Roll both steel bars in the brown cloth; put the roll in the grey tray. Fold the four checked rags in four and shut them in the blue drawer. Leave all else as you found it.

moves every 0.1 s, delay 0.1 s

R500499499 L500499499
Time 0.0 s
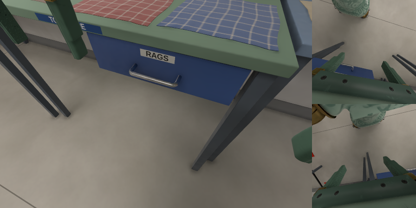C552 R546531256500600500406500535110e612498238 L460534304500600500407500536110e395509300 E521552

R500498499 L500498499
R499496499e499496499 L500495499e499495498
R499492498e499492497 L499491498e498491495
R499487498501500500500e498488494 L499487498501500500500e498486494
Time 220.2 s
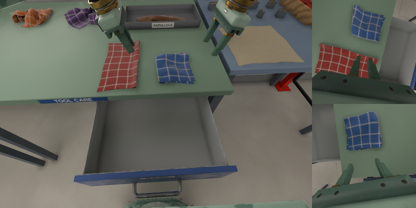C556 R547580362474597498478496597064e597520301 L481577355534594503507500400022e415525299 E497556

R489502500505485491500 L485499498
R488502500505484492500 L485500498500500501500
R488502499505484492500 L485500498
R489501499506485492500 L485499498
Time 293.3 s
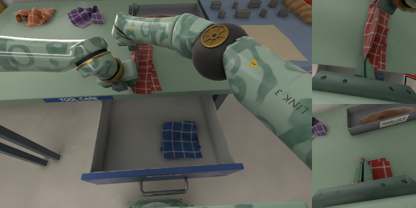C556 R480598395497569572600500504003e529542304 L481600337525586545595470504003e399537292 E497556

hold
hold
R500500500
hold
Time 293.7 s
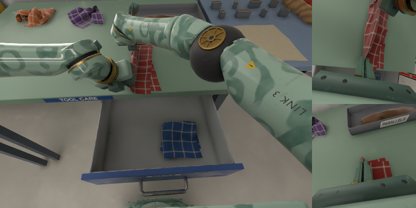C556 R480598395497569572600500504003e528542303 L481600337531584545593463504003e396539290 E497556

hold
R500499500500500500519 L499499498500500500519
R499498500 L497498498
R497498499 L494497499500500499500
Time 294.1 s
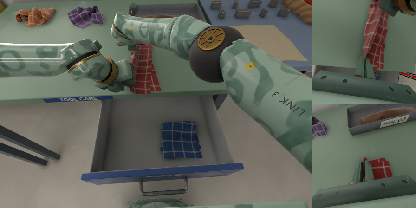C556 R480598395497569572600499504022e527542303 L480600337531584545593463504003e396539290 E497556

R496497498501501501500 L492497499
R496497498 L491498498
R496497499 L492497499
R497496499 L492496499501500500500
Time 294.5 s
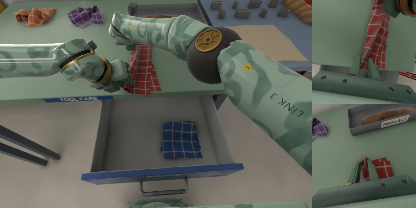C556 R478597395497569572600500503022e526542302 L477599336532584545593462504022e393539288 E497556

R497495498 L491495499
R498492498 L490494499
R500491497499500500500 L490492500500501500500
R506488495497498498500 L491487501499505501500
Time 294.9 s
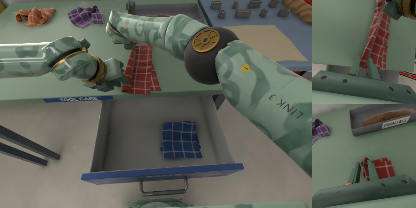C556 R477595395497569572600500503022e525542302 L473597336532583545593462504022e390538285 E497556

R512485492495495496500 L492484503498509503500
R519482490492493494500 L494481504498512504500
R523480488490492493500 L495479504498515505500
R524479487489491492500 L494477505497516506500
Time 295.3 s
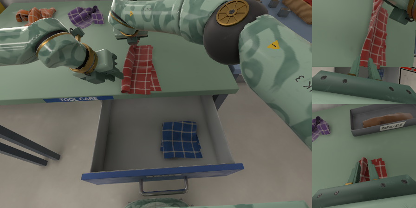C556 R481589392497574567599495510022e534532306 L470591337534585540594465493022e387533283 E497556

R524481487489491492500 L494478504497516505500
R520485489491493494500 L496482503498513504500e504484501
R514489492494495496500 L498487502499509503500
R507494496496498498500 L499493501
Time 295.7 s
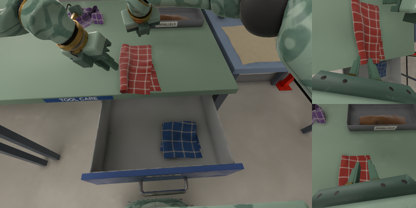C556 R491581387497583556597488523022e544522308 L467583339536589529592472474022e388527283 E497556

hold
R500499499 L499500500500500500500
hold
hold
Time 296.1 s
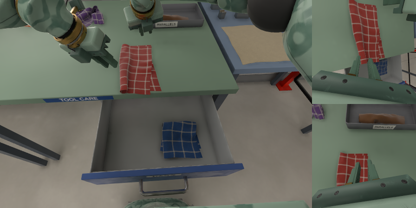C556 R492580386498585553596487525022e545521308 L467581340535589527592473470022e389525283 E497556

R502499498499496500540 L500499500500503501540
R503499496498491499540 L499499501501507502540
R505499494497487500540 L498499503502511504536
R506499492496485500515 L497498503502513504500
